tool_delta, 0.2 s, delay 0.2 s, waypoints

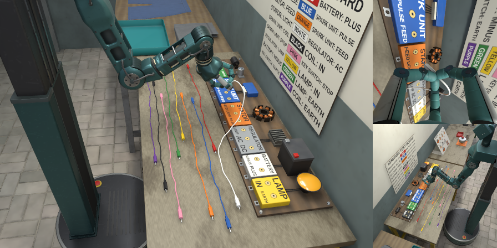R 185 606 953, 74 67 7, 65 -68 -35, 0, tips 0 -5 134, 9 5 137, -9 5 137. Base. Camera 755, 2 65 76, 100 -3 0

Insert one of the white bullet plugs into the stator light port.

R474505530499503465499t500507494i482490484m518489484
